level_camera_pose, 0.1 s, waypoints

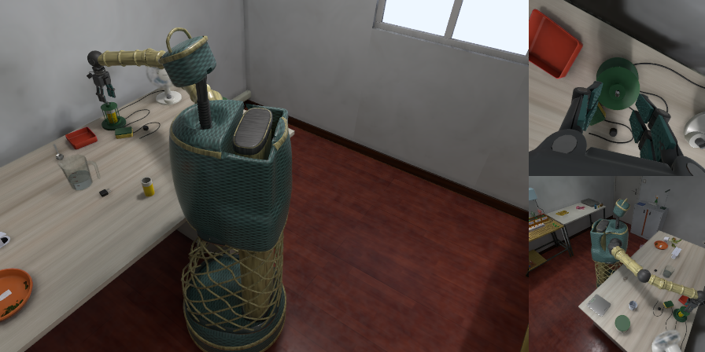R -913 1160 2050, 0 100 -1, 49 1 87, 57. Base. Camera 1350, 0 65 76, 100 0 0
R272790762500600499549501587057 B500500500

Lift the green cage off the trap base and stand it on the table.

R271790763500600500547500588057
